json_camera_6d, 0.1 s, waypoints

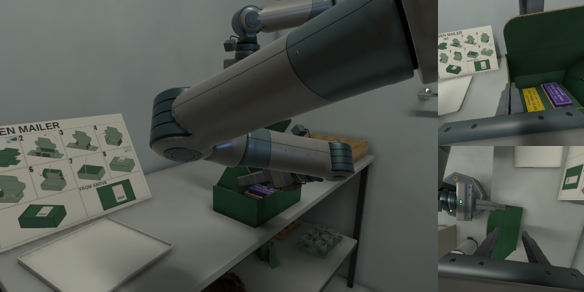R 73 -73 845, -1 97 24, -73 -17 66, 62. L 67 92 807, -68 23 70, 68 -17 71, 2. Base. Camera 1161, 1 -97 -24
{"right": {"position": [0.073, -0.073, 0.845], "rotation": [-0.679, 0.174, -0.714, -0.734, -0.170, 0.657], "gripper": 0.062}, "left": {"position": [0.067, 0.092, 0.807], "rotation": [-0.287, -0.957, 0.043, 0.678, -0.172, 0.714], "gripper": 0.002}, "base": [0.000, 0.000, 0.000]}

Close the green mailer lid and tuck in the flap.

{"right": {"position": [0.097, -0.041, 0.832], "rotation": [-0.680, 0.173, -0.713, -0.733, -0.171, 0.658], "gripper": 0.062}, "left": {"position": [0.066, 0.094, 0.807], "rotation": [-0.294, -0.955, 0.048, 0.673, -0.171, 0.720], "gripper": 0.000}, "base": [0.000, 0.000, 0.000]}
